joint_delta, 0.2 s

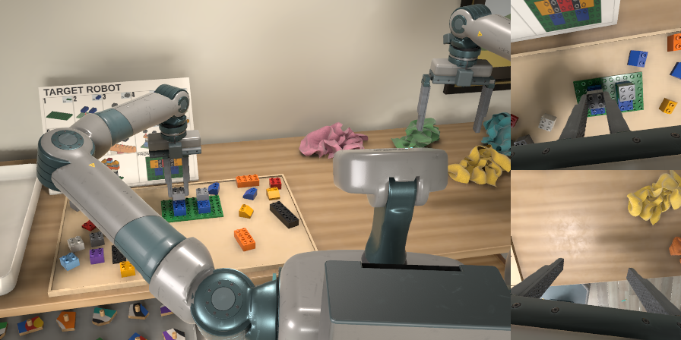R joints 134 29 -121 71 -53 97 -146, 654 -260 260, 0 0 -100, 0 -100 0, 128. L joints 121 54 -119 91 108 -87 45, 621 419 64, 0 0 -100, 23 -97 0, 30. Torso joints 446. Base. Camera -571 167 859, 85 3 -52, 5 -100 1

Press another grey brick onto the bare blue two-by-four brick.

L494501500500494507495470 B500500500
